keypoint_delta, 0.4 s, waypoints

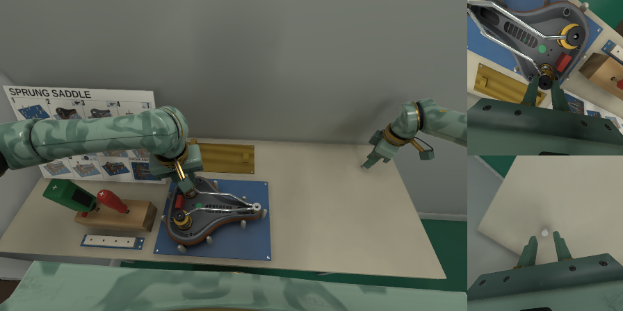R 458 577 366, -2 100 0, -63 -1 -78, 33. L -129 490 247, 1 100 1, -97 1 -23, 25. Base. Camera 614, 0 83 56, 100 0 0

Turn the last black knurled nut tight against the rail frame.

R500500500 L500500500515500533483501469 B500500500
